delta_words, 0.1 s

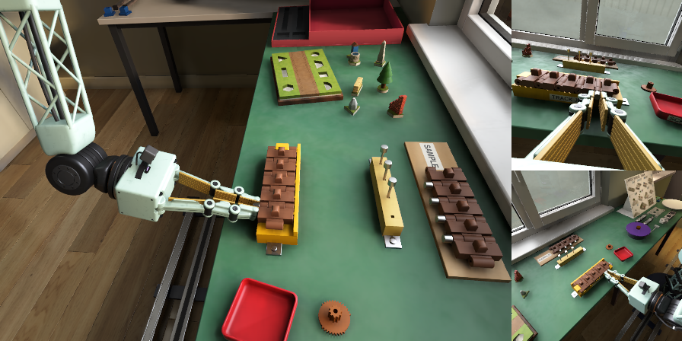R -59 497 406, 95 29 -12, -13 -1 -99, 12. Base. Camera 527, -6 70 71, 100 8 0

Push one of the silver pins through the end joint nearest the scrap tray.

R left 1 away 1 open 12 B500500500
